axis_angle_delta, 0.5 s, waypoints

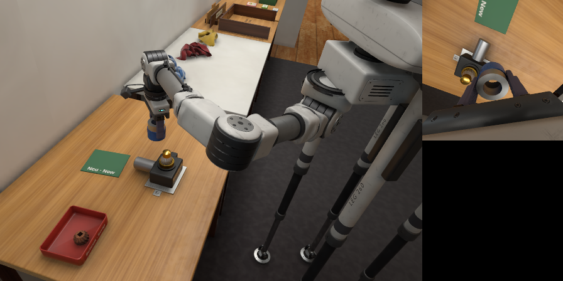R 689 -126 153, 0 -1 -100, 31 -95 1, 57. Base. Camera 661 617 718, -16 -76 -63, -99 12 10

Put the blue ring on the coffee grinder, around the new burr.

position: -2.7 5.7 0.3; rotation: 0.00 0.00 1.00 54.5; gripper: 4.7
